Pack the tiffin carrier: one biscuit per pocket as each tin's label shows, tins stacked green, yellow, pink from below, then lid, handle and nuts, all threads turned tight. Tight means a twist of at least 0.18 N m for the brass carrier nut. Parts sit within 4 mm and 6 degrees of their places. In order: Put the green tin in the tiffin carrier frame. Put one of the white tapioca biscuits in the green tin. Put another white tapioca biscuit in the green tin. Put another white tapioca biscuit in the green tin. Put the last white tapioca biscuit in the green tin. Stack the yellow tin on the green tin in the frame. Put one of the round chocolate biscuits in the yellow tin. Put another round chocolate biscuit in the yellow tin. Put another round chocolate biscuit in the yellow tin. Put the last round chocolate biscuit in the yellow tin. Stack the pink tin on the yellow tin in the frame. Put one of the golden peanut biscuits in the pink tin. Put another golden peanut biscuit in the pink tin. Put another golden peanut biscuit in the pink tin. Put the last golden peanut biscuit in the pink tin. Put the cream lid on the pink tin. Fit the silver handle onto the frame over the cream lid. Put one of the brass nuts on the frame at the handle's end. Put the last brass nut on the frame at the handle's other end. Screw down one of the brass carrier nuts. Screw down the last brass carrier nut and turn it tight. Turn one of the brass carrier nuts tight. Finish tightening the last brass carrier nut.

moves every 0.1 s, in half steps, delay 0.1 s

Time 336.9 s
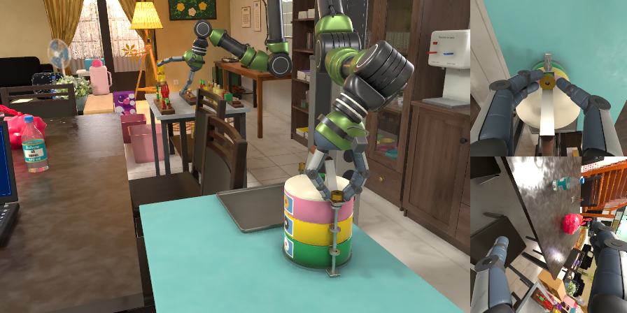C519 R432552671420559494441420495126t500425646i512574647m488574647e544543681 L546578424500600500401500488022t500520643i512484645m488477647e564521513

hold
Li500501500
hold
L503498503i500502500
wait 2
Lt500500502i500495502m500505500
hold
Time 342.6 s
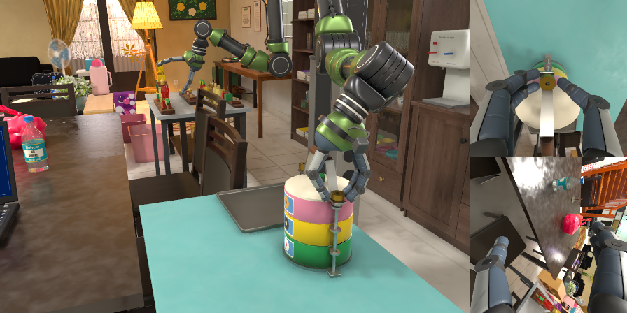C519 R433552671420559494441420495126t500425646i512574647m488574647e544543681 L546578424500600500401500488023t500520645i512480646m488480647e564521513

Lt500495500i500504500m500505500
Lt500501500i500504500m500502500
Li500504501m500500499
Lt500492497i500503499m500505498
Lt500479491i500512495m500515494
Lt500474488i500516493m500519493
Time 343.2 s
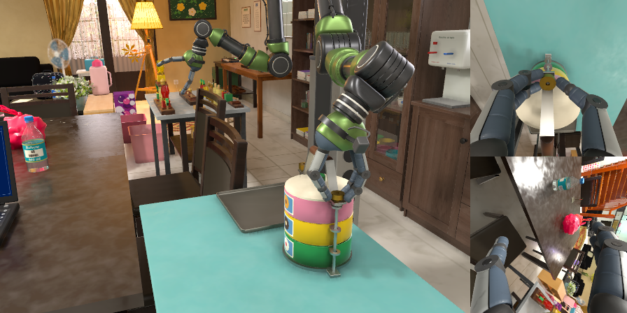C519 R433552671420559494441420495126t500425646i512574647m488574647e544543681 L546578424500600500401500488019t500519646i512484647m488483646e565521513

Lt500475488i500517493m500520492
Lt500473486i500518492m500523490
L503496505500504500500t500471484i500519491m500526488
L503496505500534500500t500470483m500527488
L503496505500564500500m500528487
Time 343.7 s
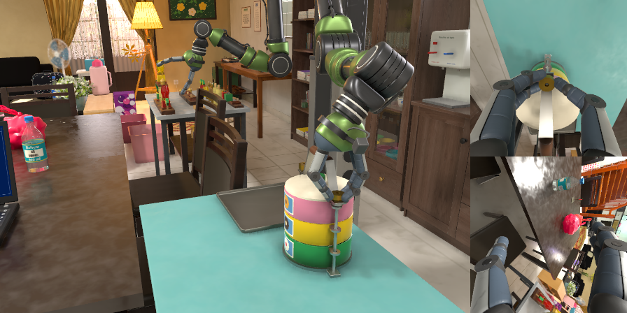C519 R432552671420559494441420495126t500425646i512574647m488574647e544543681 L546578424500600500401500489012t500515644i512489644m488483646e564520512

L503496507500564500500i500515492
hold
hold
hold
hold
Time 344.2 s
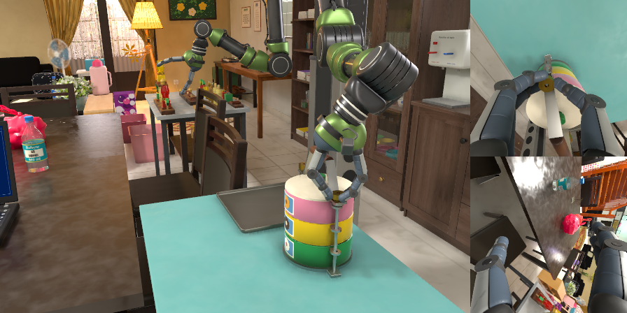C519 R432552671420559494441420495126t500425646i512574647m488574647e544543681 L546579424500600500402500518011t500515644i512490644m488483646e564516507

hold
L503498505500534500500i500514494
L503498505500560500500
L503498505502562500500
hold
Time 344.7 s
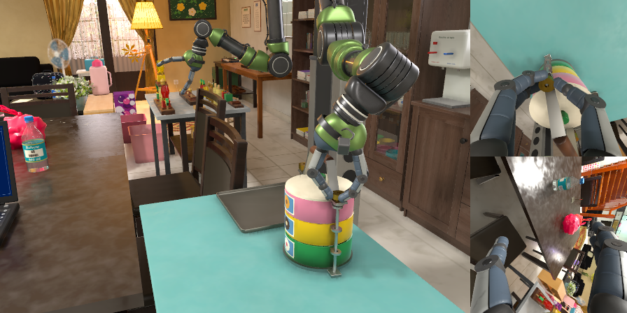C519 R432552671420559494441420495126t500425646i512574647m488574647e544543681 L546579424501600500406501535011t500515644i512491644m488483646e564512503

hold
L503496505500508502500
Li500513494m500529486
hold
hold
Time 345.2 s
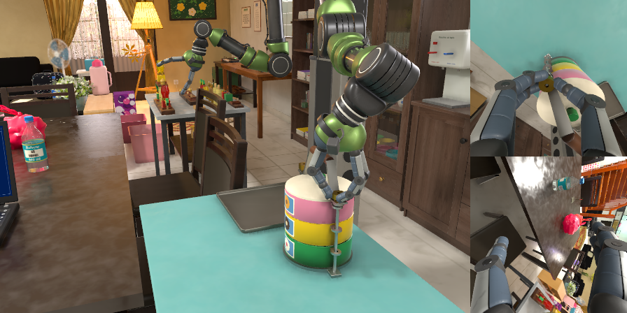C519 R432552671420559494441420495126t500425646i512574647m488574647e544543681 L546579424500600500411500546011t500515644i512491644m488483646e564510502

Lt500477489i500510496m500523491
L505496505500494500500t500492497i500503499m500508498
L505496505500466500500t500501500i500499500m500499500
L505496505500434500500t500502500i500498500m500498500
L503498505500406500500t500503500i500497500m500497500
L503496505500398500500t500503500i500495500m500497500
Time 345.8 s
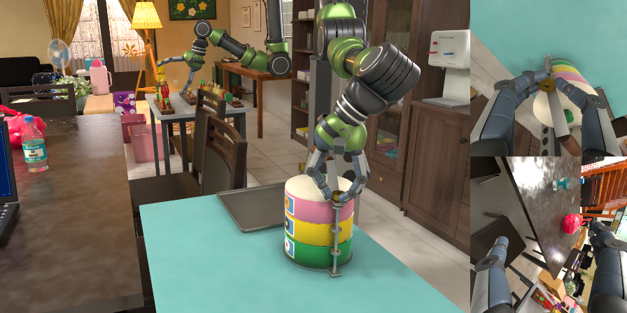C519 R432552671420559494441420495126t500425646i512574647m488574647e544543681 L546578424501600500403501523016t500518644i512489644m488479647e564515506

L503496507500420502500t500506500i500488501m500496499
L499496506500450502500t500505501i500488502m500498500
Li500490502m500499500
L500498502i500496501
Li500500501
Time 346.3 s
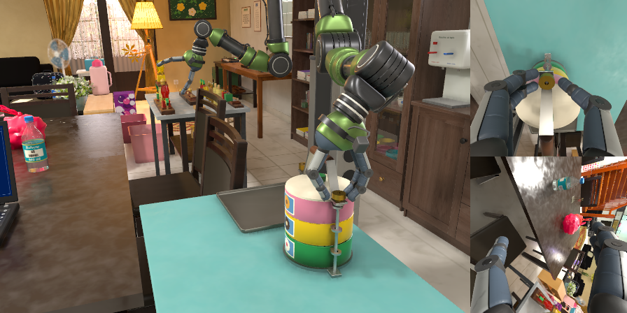C519 R432552671420559494441420495126t500425646i512574647m488574647e544543681 L546578424500600500401500488031t500524645i512475646m488477647e564521513

Li500501500
hold
hold
hold
hold
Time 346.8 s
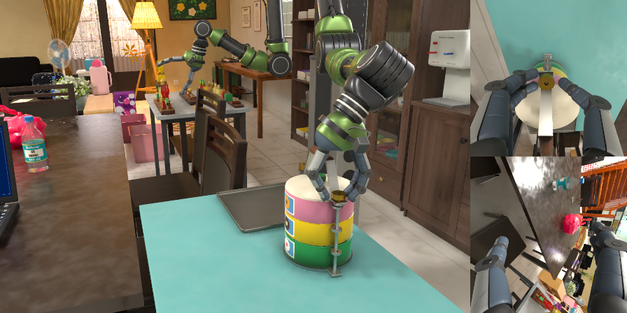C519 R433552671420559494441420495126t500425646i512574647m488574647e544543681 L546578424500600500401500487030t500524645i512476647m488477647e564521513

hold
hold
L504498501
L506498501500498500500
hold
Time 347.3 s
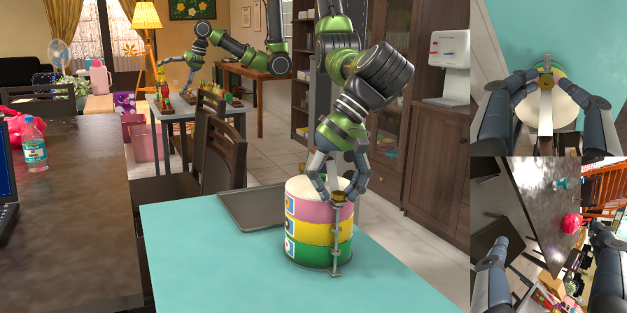C519 R432552671420559494441420495126t500425646i512574647m488574647e544543681 L547578424500600500401500487030t500524645i512476647m488477647e565521513

hold
hold
hold
Lt500495500i500505500m500505500
hold
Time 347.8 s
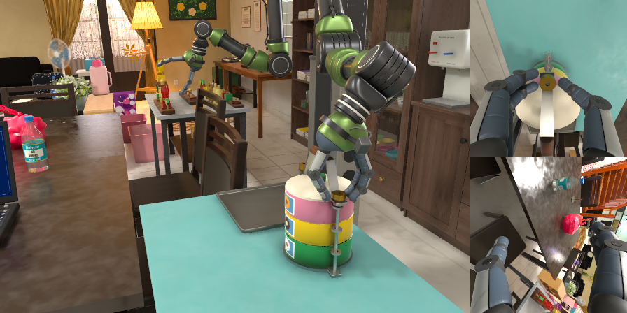C519 R433552671420559494441420495126t500425646i512574647m488574647e544543681 L547578424500600500401500487028t500523645i512477647m488477647e565521513

Lt500495500i500505500m500505500
Lt500495500i500505500m500505500
Lt500499500i500505500m500505500
Lt500501500i500505500m500501500
Li500505500
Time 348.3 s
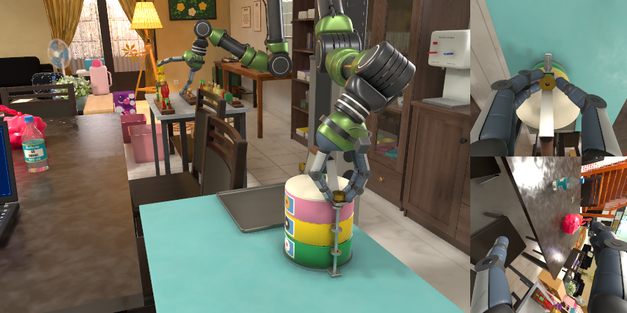C519 R432552671420559494441420495126t500425646i512574647m488574647e544543681 L547578424500600500401500487018t500519646i512484647m488482647e565521513

Lt500497499i500501500m500503499
Lt500484494i500509496m500513496
Lt500475488i500516492m500519492
Lm500519492
Lt500476488i500517492m500521491
L503496503498508502500t500474487i500519491m500523490
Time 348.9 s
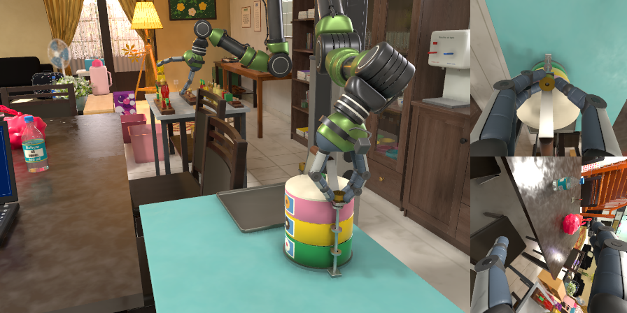C519 R432552671420559494441420495126t500425646i512574647m488574647e544543681 L547579424500600500401500487013t500516644i512487646m488484647e565521513

L503496503498538502500t500471484i500521490m500525488
L503496503500564502500t500470483i500522489m500526487
L502496502500560500500
Lm500525488
hold
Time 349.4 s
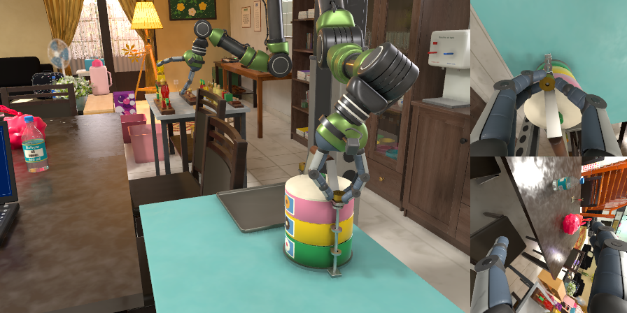C519 R432552671420559494441420495126t500425646i512574647m488574647e544543681 L547579424500600500401500515012t500516644i512488645m488485646e565517508

hold
hold
hold
L503496503500534500500
L503496503500562500500
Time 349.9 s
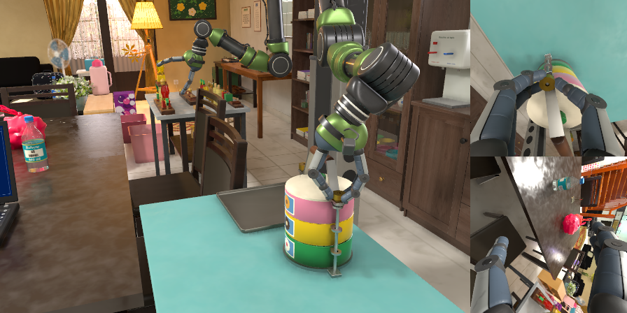C519 R432552671420559494441420495126t500425646i512574647m488574647e544543681 L547579424500600500402500520012t500516644i512488645m488485646e565516507

L503496503500562502500
L503496503500542502500
hold
hold
hold
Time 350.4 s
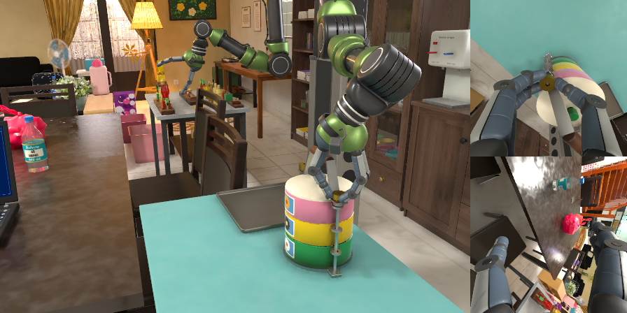C519 R432552671420559494441420495126t500425646i512574647m488574647e544543681 L547579424500600500411500545012t500516644i512488645m488485646e564511502

hold
L504496501t500477489i500517493m500520492
L504494501500494500500t500492497i500506498m500507498
L504494501500466500500t500501500i500499500m500499500
L504496501500434500500t500502500i500498500m500498500
L502496500500406500500t500502500i500496500m500497500
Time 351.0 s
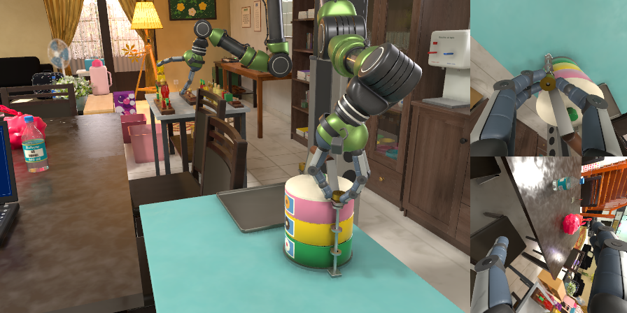C519 R432552671420559494441420495126t500425646i512574647m488574647e544543681 L547578424500600500406500534018t500520645i512487646m488483646e564513504

L502496502500398500500t500502500i500496500m500496500
L501496504500420502500t500504500i500491500m500495500
Lt500505500i500493501
L500498502t500502500m500497500
hold
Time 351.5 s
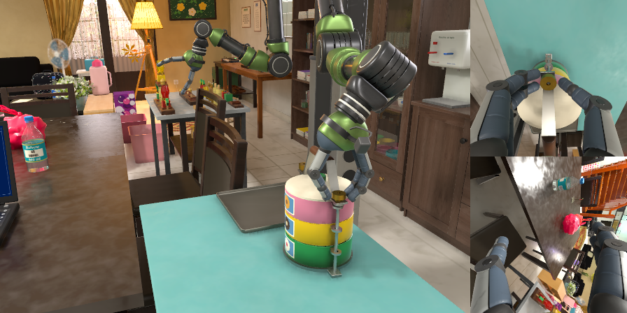C519 R433552671420559494441420495126t500425646i512574647m488574647e544543681 L547578424500600500401500487030t500525645i512478646m488478647e565521513

Li500499500
Li500499500
hold
hold
hold
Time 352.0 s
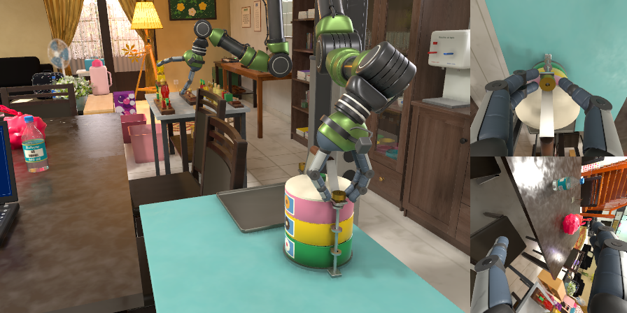C519 R433552671420559494441420495126t500425646i512574647m488574647e544543681 L547578424500600500401500487030t500524645i512477647m488477647e565521513

hold
hold
hold
Lt500497500i500504500m500504500
Lt500496500i500505500m500505500
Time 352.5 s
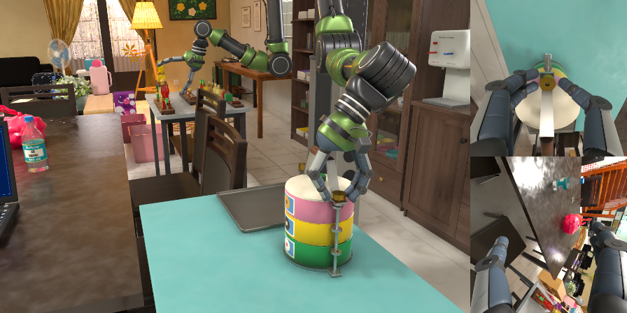C519 R433552671420559494441420495126t500425646i512574647m488574647e544543681 L547578424500600500401500487029t500524645i512478647m488477647e565521513

Li500505500m500505500
Lt500496501i500505500m500505500
Lt500496501i500505500m500501500
Lt500496500i500505500
Lt500499500i500505500
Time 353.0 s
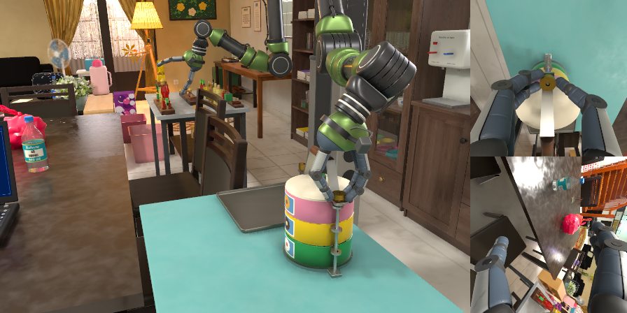C519 R433552671420559494441420495126t500425646i512574647m488574647e544543681 L547578424500600500401500487018t500518646i512485647m488481647e565521513

Li500502500
Lt500487495i500509496m500511496
Lt500475488i500518492m500520492
Lt500472484i500521489m500523490
Lt500473485i500521490
L503496503500504500500t500473486m500524490
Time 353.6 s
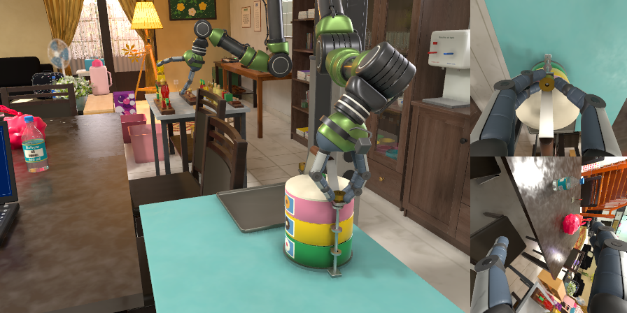C519 R432552671420559494441420495126t500425646i512574647m488574647e544543681 L547579424500600500401500487013t500515644i512487646m488482646e565521513

L503496505500534500500t500471483i500523488m500526488
L503496505500564500500i500524488
L503496505500562500500
L501496504500544502500t500472484i500516492m500528487
L501496506i500510496m500529487
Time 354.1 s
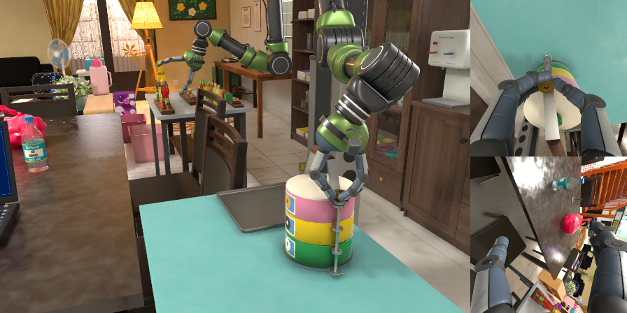C519 R432552671420559494441420495126t500425646i512574647m488574647e544543681 L547579424500600500401500514008t500514643i512496643m488481646e565516508

hold
hold
hold
Lt500473485i500511494m500530486
L503498505500518500500
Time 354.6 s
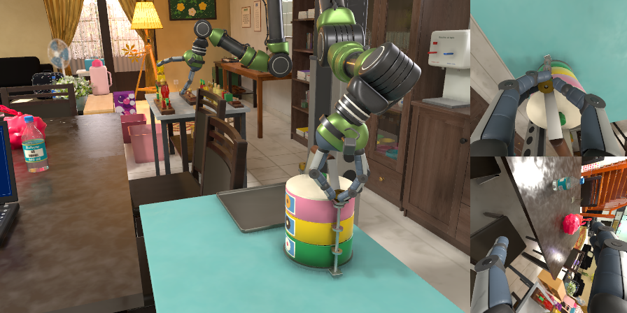C519 R433552671420559494441420495126t500425646i512574647m488574647e544543681 L547578424500600500402500518008t500513643i512495643m488481646e565516507

L503498507500550500500
L503498507500562500500
L503496507502550500500
L503496507
Li500510496m500531485
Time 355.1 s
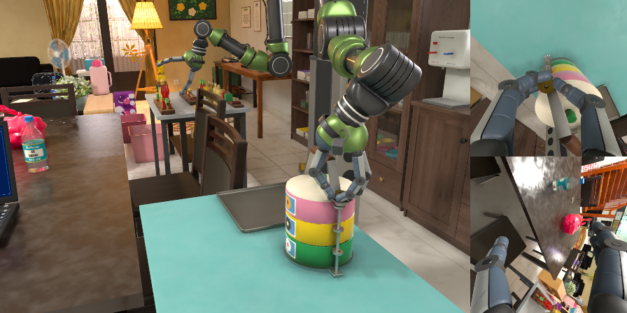C519 R432552671420559494441420495126t500425646i512574647m488574647e544543681 L547579424500600500410500543008t500513643i512495643m488481647e564510502

hold
hold
hold
Lt500484493i500506497m500518493
L501494504498496502500t500499500i500501500m500502500
L501494504498468502500t500501500i500499500m500499500
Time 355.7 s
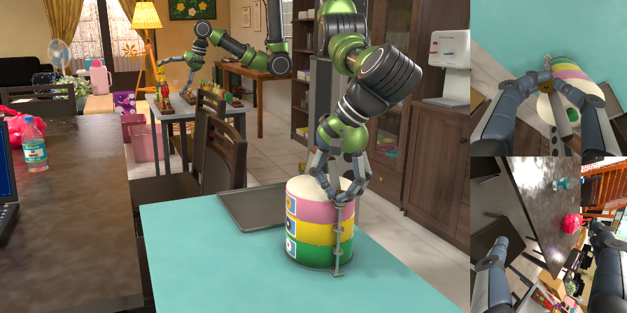C519 R433552671420559494441420495126t500425646i512574647m488574647e544543681 L547579424500600500410500544009t500514644i512495644m488480647e564510502

L501494504498434502500t500502500i500497500m500498500
L503496505500406500500t500503500i500496500m500497500
L501496504500398502500t500507500i500489501m500496499
L501496506500420502500t500507501i500483502m500496499
Li500480503
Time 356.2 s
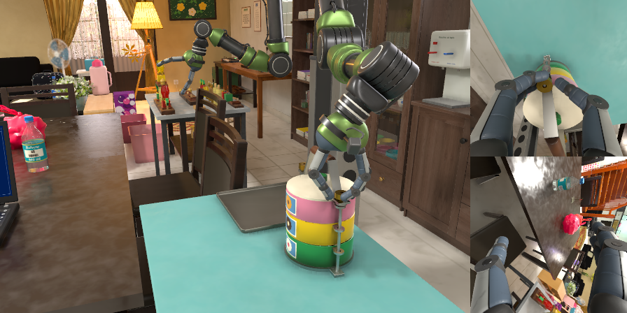C519 R433552671420559494441420495126t500425646i512574647m488574647e544543681 L547578423501600500400501496024t500521644i512488644m488472647e565519511

Lt500503501i500481503
Li500487502
L502498502500496500500i500499501m500502500
Li500505500m500503500
Li500507499
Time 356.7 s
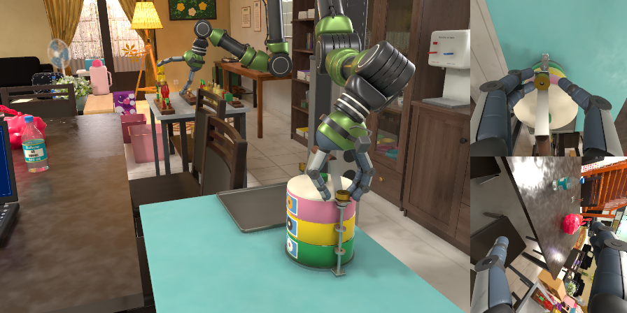C519 R432552671420559494441420495126t500425646i512574647m488574647e544543681 L547578424500600500401500486034t500524645i512472647m488473647e565521513

hold
L505498503500498500500m500503500
L509498504500494500500i500501500
L513498505500492500500
L513498505500492500500
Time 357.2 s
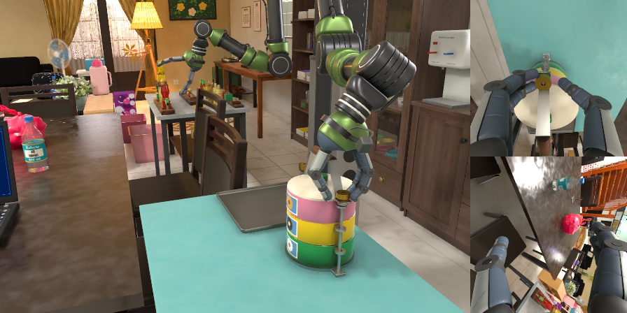C519 R432552671420559494441420495126t500425646i512574647m488574647e544543681 L548578424500600500401500484031t500524645i512476646m488476647e565522514

L511498505
hold
hold
hold
hold
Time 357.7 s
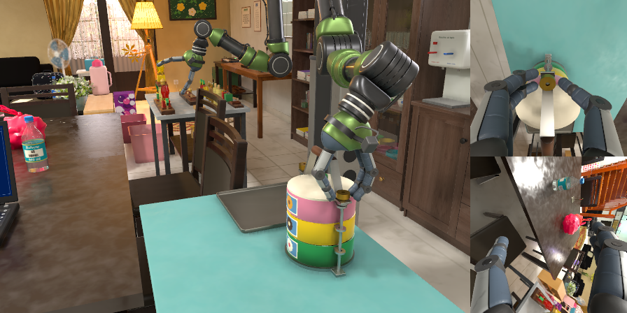C519 R433552671420559494441420495126t500425646i512574647m488574647e544543681 L549578425500600500402500482030t500524645i512476646m488476647e566522514

Lt500499500i500502500m500503500
Lt500496500i500504500m500505500
Li500504500m500505500
Lt500496500i500504500m500505500
Lt500496500i500504500m500505500
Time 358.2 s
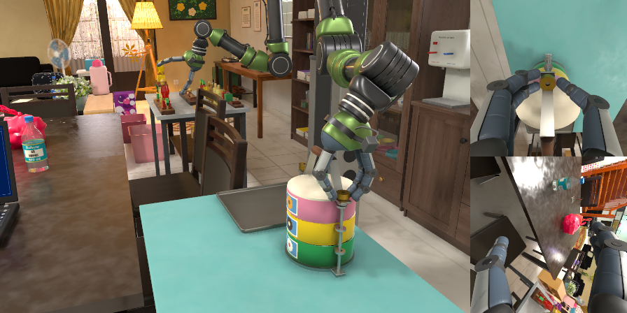C519 R433552671420559494441420495126t500425646i512574647m488574647e544543681 L549578425500600500402500482022t500520645i512480646m488481647e566522514

Lt500496500i500504500m500505500
Lt500501500i500504500m500500499
Li500504500m500500499
Li500502500
Lt500489497i500506498m500509498
L501498504t500480493i500513495m500516495
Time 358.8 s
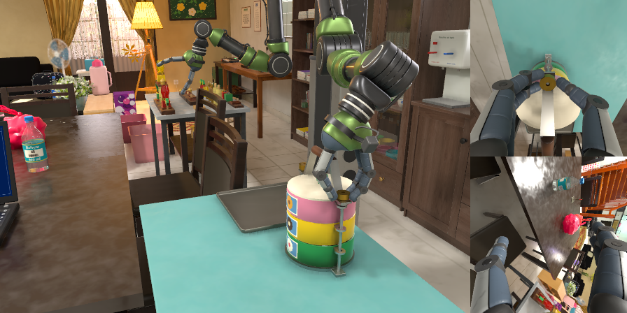C519 R433552671420559494441420495126t500425646i512574647m488574647e544543681 L549578425500600500402500482018t500519645i512485646m488483646e566522514

Lt500483493i500511495m500514495
Lt500481492i500512495m500517494
Lt500479490i500514494m500520492
Lt500476487i500516492m500522490
L503498505500528500500t500473485i500518491m500525488
L503498505500560500500t500471483i500520490m500527487
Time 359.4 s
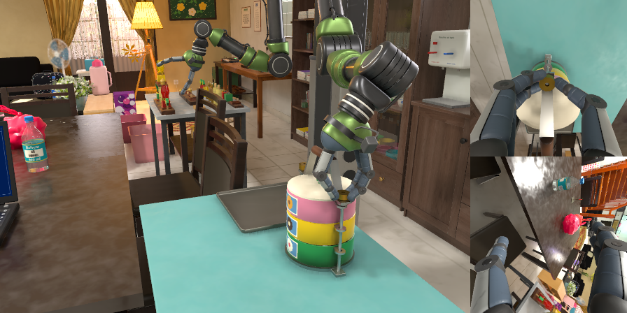C519 R432552671420559494441420495126t500425646i512574647m488574647e544543681 L549578424500600500401500484013t500516644i512488645m488484646e565522514

L503498505500566502500t500471484i500519491
L503496505500548502500
hold
hold
hold
